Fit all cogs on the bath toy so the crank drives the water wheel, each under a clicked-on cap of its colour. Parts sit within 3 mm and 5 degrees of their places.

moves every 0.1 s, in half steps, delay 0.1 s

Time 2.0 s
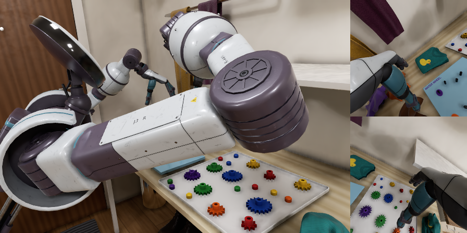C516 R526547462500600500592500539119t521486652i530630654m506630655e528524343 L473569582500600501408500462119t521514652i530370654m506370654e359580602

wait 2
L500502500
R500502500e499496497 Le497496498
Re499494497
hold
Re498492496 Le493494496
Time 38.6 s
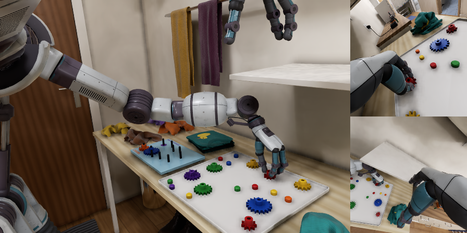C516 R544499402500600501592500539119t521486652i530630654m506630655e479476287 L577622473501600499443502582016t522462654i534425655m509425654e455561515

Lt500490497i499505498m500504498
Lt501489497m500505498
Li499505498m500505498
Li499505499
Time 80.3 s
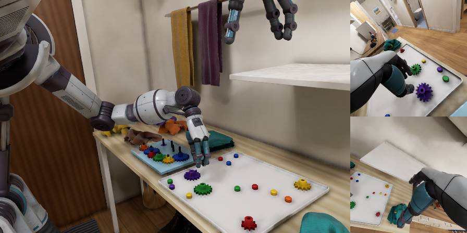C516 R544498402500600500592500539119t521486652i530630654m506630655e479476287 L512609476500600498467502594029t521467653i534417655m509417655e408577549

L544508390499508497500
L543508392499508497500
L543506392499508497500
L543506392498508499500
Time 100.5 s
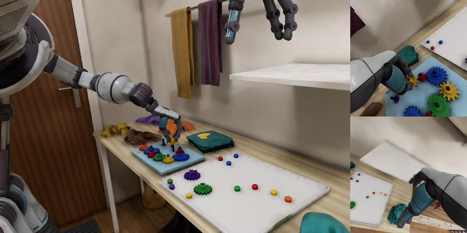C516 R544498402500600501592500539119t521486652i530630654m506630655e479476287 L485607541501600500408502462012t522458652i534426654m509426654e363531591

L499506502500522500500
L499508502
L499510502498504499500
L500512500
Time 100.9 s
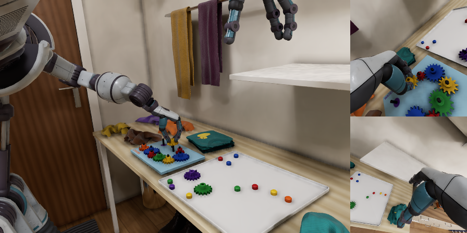C516 R544498402500600501592500539119t521486652i530630654m506630655e479476287 L485608541501600500404501473012t522458653i534426654m509426654e361529592

L500510500
L500510500
L500512500
L500512500
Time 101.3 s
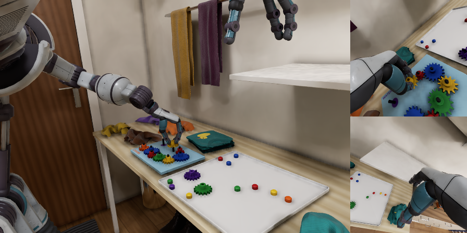C516 R544498402500600501592500539119t521486652i530630654m506630655e479476287 L485610541502600500404502473012t522458653i534426654m509426654e361529592

L500512500
L500512500
L500512500
L500510500
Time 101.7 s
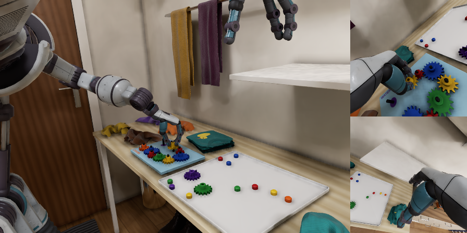C516 R544498402500600501592500539119t521486652i530630654m506630655e479476287 L485613541502600500404502473012t522458653i534426654m509426654e361531591

L500510500
L500510500
L500512500
L500512500
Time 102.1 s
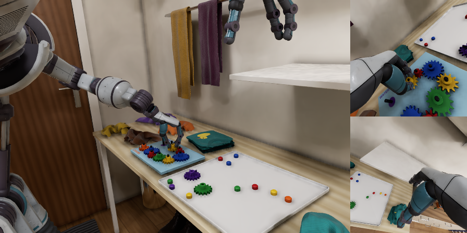C516 R544498402500600501592500539119t521486652i530630654m506630655e479476287 L485615541502600500404502473012t522458653i534426654m509426654e361532591

L500512500
L500510500
L500510500
L500512500
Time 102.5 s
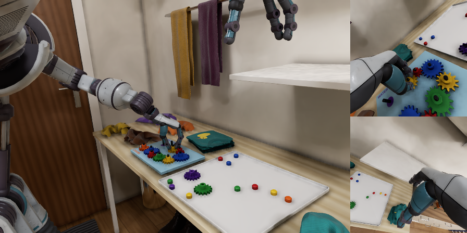C516 R544498402500600501592500539119t521486652i530630654m506630655e479476287 L485617541502600500404502473012t522458653i534426654m509426654e361533591

L500512500
L500500500i500503500
hold
hold
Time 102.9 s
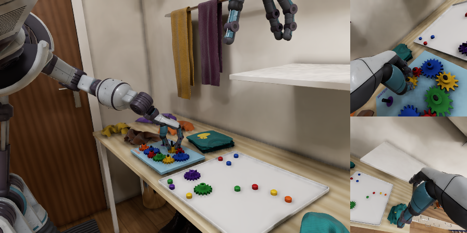C516 R544499401500600500592500539119t521486652i530630654m506630655e479476287 L485617541502600500404502473012t522458653i534426654m509426654e362533590

hold
hold
hold
L500500500t500495499i499502500m500503499
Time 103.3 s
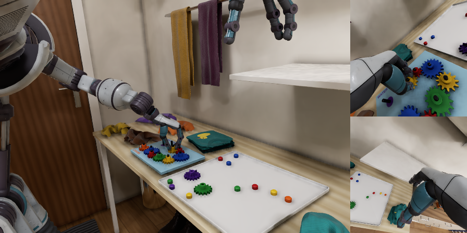C516 R544498402500600501592500539119t521486652i530630654m506630655e479476287 L485618541502600500404502473012t522458653i534426655m509426654e362533590

L500498500t500499500i500501500m500501500
Lt500501500i500499500m500499500
L499498502
L500496500t500501500i500499500m500499500
L500494500i500499500m500499500
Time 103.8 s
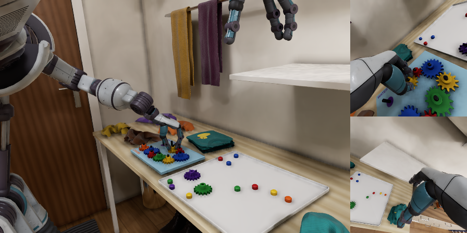C516 R544498402500600501592500539119t521486652i530630654m506630655e479476287 L485617541502600500404502473015t522460653i534425655m509425654e361533591

L500482500t500504500i500496500m500495500
L501466498t500507500i500492500m500493500
L506454483t500506500m500494500
L513454461t500503500
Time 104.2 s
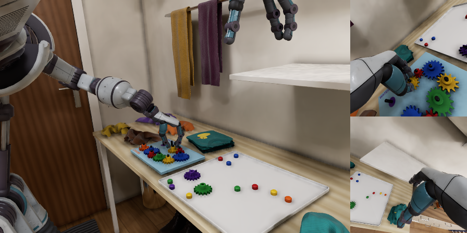C516 R544498402500600501592500539119t521486652i530630654m506630655e479476287 L485614541502600500404502473024t521464653i534420655m509420654e361531591

L523470431502502501500i499499500
L531490403e570546480
L536506388e583560470
L540508385e587564463
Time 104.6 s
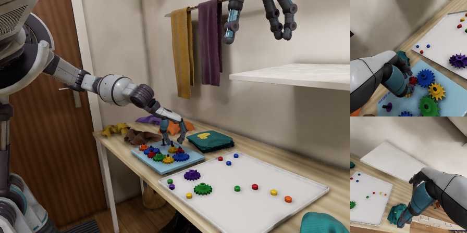C516 R544498402500600500592500539119t521486652i530630654m506630655e479476287 L489607529502600500403502474030t521467653i534416655m509417654e369536589

L537510386500502500500e587566456
L537512386e589564450
L537510386501502498500e588560444
L537508386e588556437
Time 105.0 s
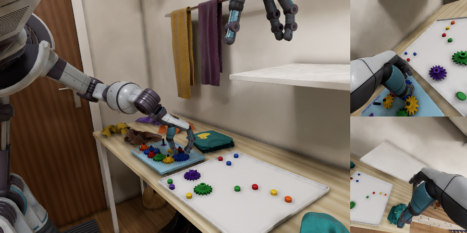C516 R544499402500600500592500539119t521486652i530630654m506630655e479476287 L496609505501600500403501475030t521467653i533416655m509417654e387549580

L534512387500502500500e585554433
L536512388500502500500e584552428
L537510386e583548422
L536510388e579540420
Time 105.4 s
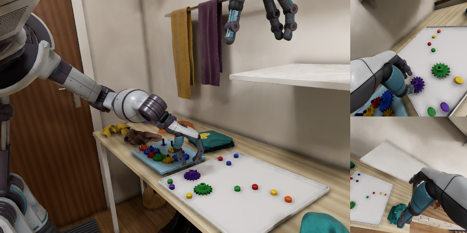C516 R544499402500600500592500539119t521486652i530630654m506630655e479476287 L504611482502600501403502476030t521467653i533416655m509417654e405560567

L531512399500502500500
L525514416
L517516444
L510516469
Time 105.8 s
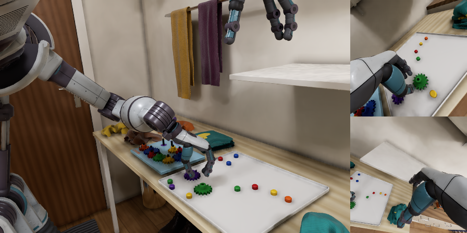C516 R544499401500600500592500539119t521486652i530630654m506630655e479476287 L510614462502600501403502477030t521467653i533416655m509417654e419568552

L505512489
hold
hold
hold
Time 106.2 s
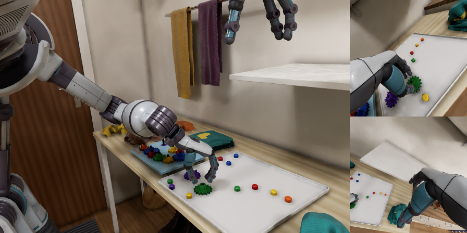C516 R544498402500600500592500539119t521486652i530630654m506630655e479476287 L512616457502600501403502477030t521467653i533416655m509417654e421570548

L500512500
L499524502t500499500i500502499m500501500e497504501
L499530502t500497500e496504500
L499524502t501494499i500504499m500502499
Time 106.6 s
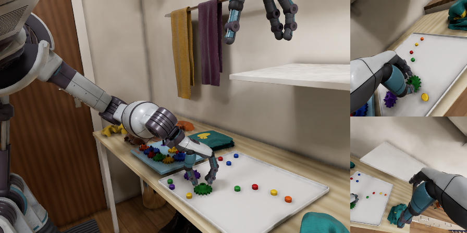C516 R544499402500600501592500539119t521486652i530630654m506630655e479476287 L512618457502600501403502477030t521467653i533417655m509417654e421571548

L500514500t500500501i500499500m500500501
Lt500497499i500501500m500502500
Lt500502501i500499501m500500501
Lt500498499m500501499
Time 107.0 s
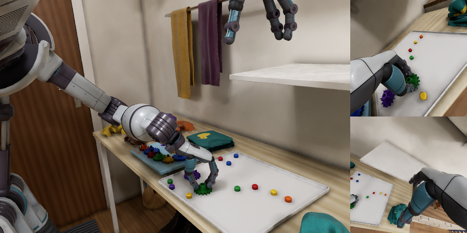C516 R544499402500600500592500539119t521486652i530630654m506630655e479476287 L512622458502600501403502477025t522464653i533419654m509418655e420571547

Lt500494499i500502500m500503499
Lt500498500m500503500
Lt500498501i500505500m500504501
Lt500499501i500504500m500504501
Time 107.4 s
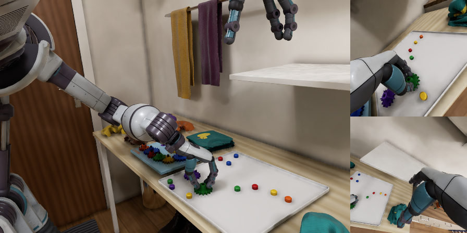C516 R544498402500600501592500539119t521486652i530630654m506630655e479476287 L512622458502600501403502477019t522461653i533421654m509422654e420571548

Lt500497500i500505500m500504500
Lt500498499i500501499m500501499
Lt500494498i500502499m500502498
Lt501490497i499504499m500504498
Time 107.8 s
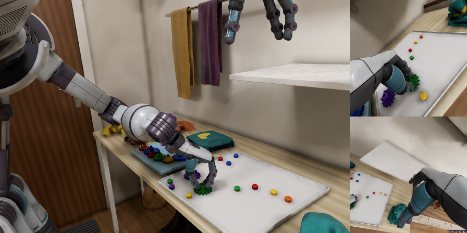C516 R544498402500600501592500539119t521486652i530630654m506630655e479476287 L512622458502600501403502477015t522460653i533424654m509425654e420571548

Lt500490497m500505498
hold
Li499505498
hold
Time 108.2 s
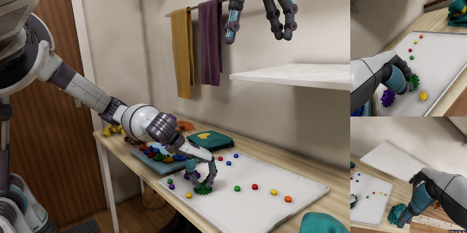C516 R544498402500600501592500539119t521486652i530630654m506630655e479476287 L512622458502600501403502477012t522458652i533425654m509425654e420571548

hold
hold
hold
L500482500
L498466506
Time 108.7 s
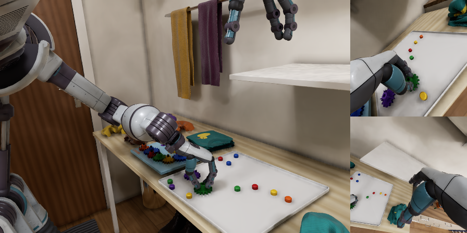C516 R544498402500600501592500539119t521486652i530630654m506630655e479476287 L512622458502600501403502477012t522458652i533425654m509425654e420571548

L492452528
L483452553500502500500e479468551
L475462584500504500500e458458573
L470476602500504500500e437454583
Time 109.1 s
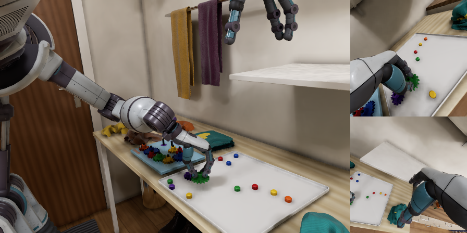C516 R544499401500600501592500539119t521486652i530630654m506630655e479476287 L510612465503600501403503478012t522458652i533425654m509425654e418568553

L466486613500504500500e422452585
L467486614500506500500e418446580
L468486613499508502500e414442575
L469486611500508500500e413440570
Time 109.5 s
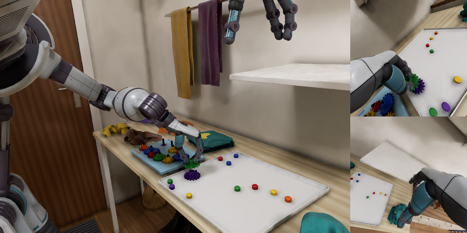C516 R544498402500600501592500539119t521486652i530630654m506630655e479476287 L503609488503600501402503481012t522458652i533425654m509425654e404558570

L467488612500506500500e411436564
L466490613500506500500e411434557
L467490612499506502500e413432551
L465494611499508502500e414432545
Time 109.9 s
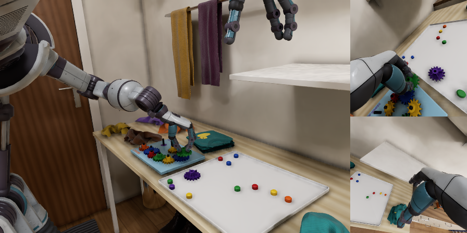C516 R544498402500600501592499539119t521486652i530630654m506630655e479476287 L496607510503600501401503486012t522458652i533425654m509425654e385545583

L467496612500508500500e414434538
L467494614500506500500e419434531
L468494613500506500500e423434524
L468496610
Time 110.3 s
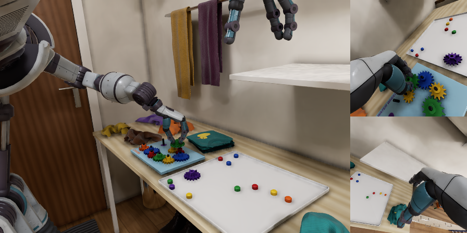C516 R544498402500600501592499539119t521486652i530630654m506630655e479476287 L489606533502600501400502491012t522458652i533425654m509425654e368531591

L470496599500504500500
L473502583
L484506559
L492508535
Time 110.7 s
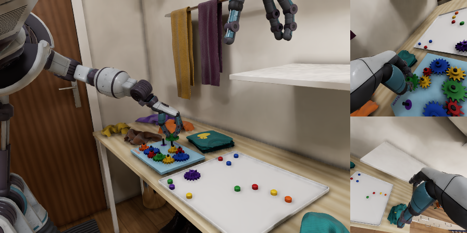C516 R544498402500600501592500539119t521486652i530630654m506630655e479476287 L484605552502600501400502494012t522458652i533425654m509425654e355520594

hold
L498502503
hold
hold
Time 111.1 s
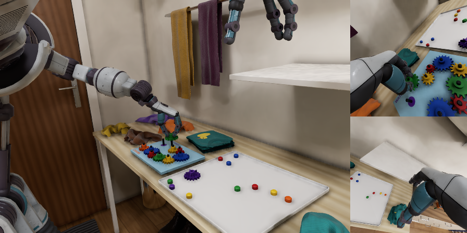C516 R544499402500600501592500539119t521486652i530630654m506630655e479476287 L483606555502600501400502494012t522458652i533425654m509425654e353519594

L501500498500502500500
L501504498500506500500
L499508497500512500500
L499508497500514500500
L499508497500512500500
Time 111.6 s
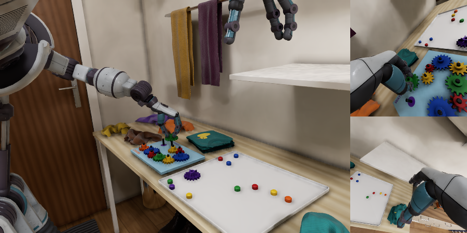C516 R544498402500600501592500539119t521486652i530630654m506630655e479476287 L483607555502600501400502498012t522458652i533425654m509425654e353519594

L498510499500508500500
L498512499
L500512500
L500512500
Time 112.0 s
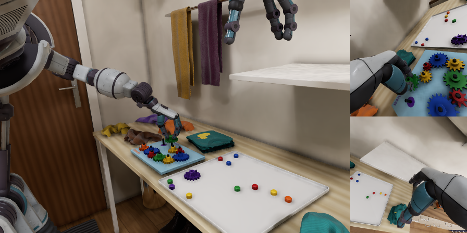C516 R544498402500600501592500539119t521486652i530630654m506630655e479476287 L482609555502600501400502504012t522458652i533425654m509425654e353519594

L500512500
L500512500
L500512500
L500512500
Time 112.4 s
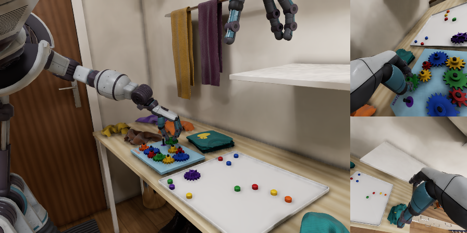C516 R544498402500600501592500539119t521486652i530630654m506630655e479476287 L483612555502600501400502504012t522458652i533425654m509425654e354520594

L500512500
L500512500
L500512500
L500512500
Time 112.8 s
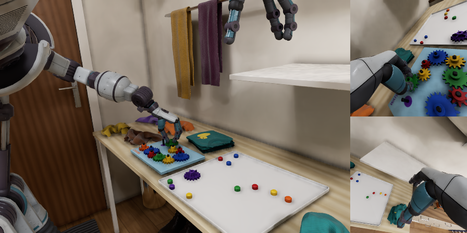C516 R544498402500600501592500539119t521486652i530630654m506630655e479476287 L483614555502600500400502504012t522458652i533425654m509425654e354521594

L500512500
L500512500
L500512500
L500512500
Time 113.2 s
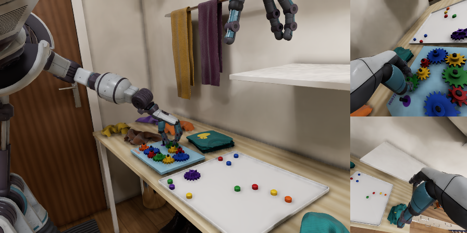C516 R544498402500600501592500539119t521486652i530630654m506630655e479476287 L483617555502600501400502504012t522458652i533425654m509425654e355522593

L500512500
L500500500
hold
hold
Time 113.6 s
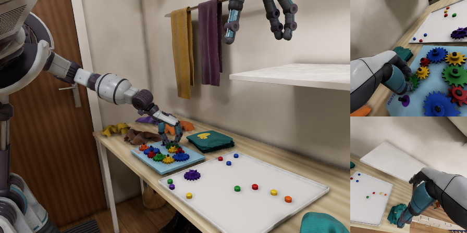C516 R544498401500600501592500539119t521486652i530630654m506630655e479475287 L483618555502600501400502504012t522458652i533425654m509425654e355523593

hold
hold
hold
Lt501493498i500504499
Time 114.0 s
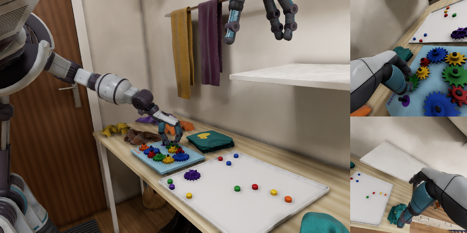C516 R544498402500600501592500539119t521486652i530630654m506630655e479476287 L483618555502600500400502504012t522458652i533425654m509425654e355523593

L500498500t500497500i500501500m500502500
Lt500501500i500499500m500499500
L500496500
Li500499500
L500494500t500501500i500499500m500499500
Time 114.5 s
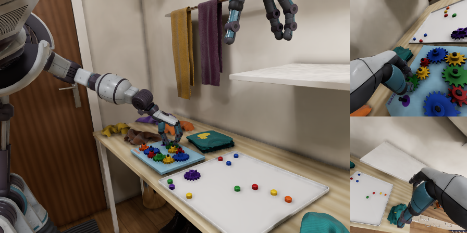C516 R544498402500600501592500539119t521486652i530630654m506630655e479476287 L483617555502600501400502504015t522459653i534424654m509424654e355523593

L500482500t500502500i500498500m500497500
L499466497t500506500i500494500m500493500
L504454483500502500500t500506500
L510454466500506500500m500497500
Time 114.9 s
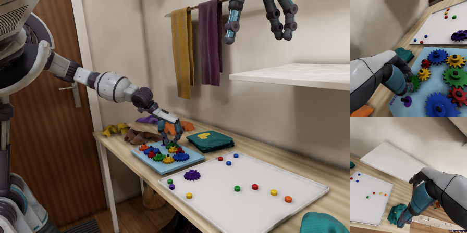C516 R544498402500600501592500539119t521486652i530630654m506630655e479476287 L483614554503600501400503504021t521462653i534421654m509420654e354521594

L520468435499512502500
L528488408499518502500t500501500
L534502391500526500500e565536492
L537506391500530500500e571536489
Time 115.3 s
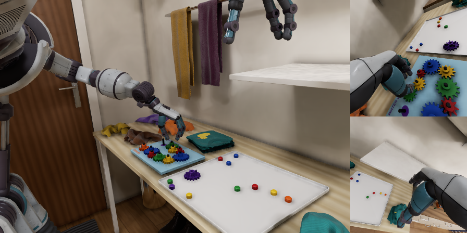C516 R544498402500600500592500539119t521486652i530630654m506630655e479475287 L486607542502600500401502512029t521466653i534417654m509417654e359523594

L536506388500532500500e575536486
L533508388499532502500e579536484
L533510388499532502500e581536481
L535512389498532499500e583534474
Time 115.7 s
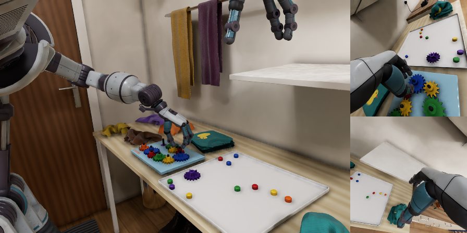C516 R544499402500600500592500539119t521486652i530630654m506630655e479475287 L493608520502600500406502533029t521466653i534417654m509417654e374531591

L535514389498530499500
L533518393500528500500
L526520403500522500500
L524520421498516499500
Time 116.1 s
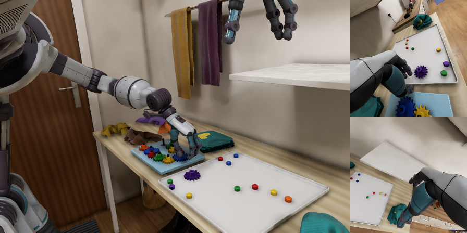C516 R544498402500600500592500539119t521486652i530630654m506630655e479475287 L500612497502600499415502553029t521466653i534417654m509417654e392538585

L514520448
L508518472500504500500
L502510489
hold
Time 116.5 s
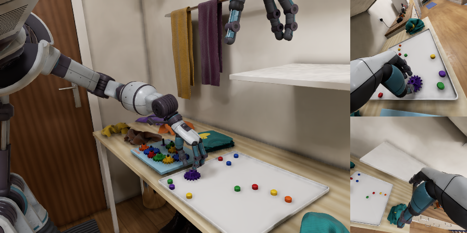C516 R544499402500600500592500539119t521486652i530630654m506630655e479475287 L504616485501600499419502559029t521466653i534417654m509417654e400544579

hold
L500502500
hold
hold
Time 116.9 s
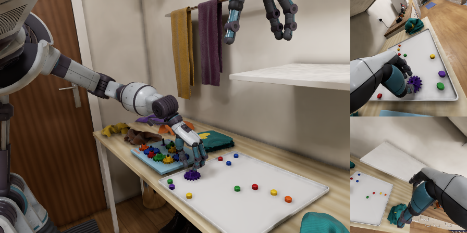C516 R544498402500600501592500539119t521486652i530630654m506630655e479475287 L504616485502600499419502559029t521466653i534417654m509417654e401544579

L500512500
L499524497m500501500
L499530497
L500526500t501496500i500502500m500502500e501506498
